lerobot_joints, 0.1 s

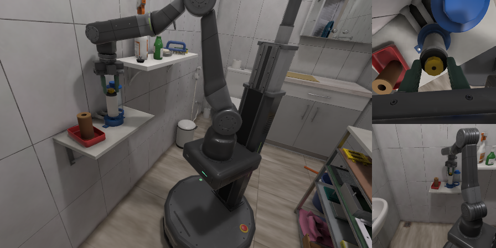R joints 35 29 75 0 76 -130, 434 -346 163, 0 0 -100, -100 -8 0, 39. Torso joints 305. Base. Camera 593 442 443, -52 -70 -49, -83 55 11
{"j1.pos": 35.4, "j2.pos": 29.4, "j3.pos": 74.9, "j4.pos": 0.0, "j5.pos": 75.6, "j6.pos": -130.0, "grip.pos": 36, "t1.pos": 304.8, "forward.pos": 0.0, "left.pos": 0.0, "turn_left.pos": 0.0}

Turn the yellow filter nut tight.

{"j1.pos": 35.4, "j2.pos": 29.4, "j3.pos": 74.9, "j4.pos": 0.0, "j5.pos": 75.5, "j6.pos": -129.8, "grip.pos": 16, "t1.pos": 304.8, "forward.pos": 0.0, "left.pos": 0.0, "turn_left.pos": 0.0}
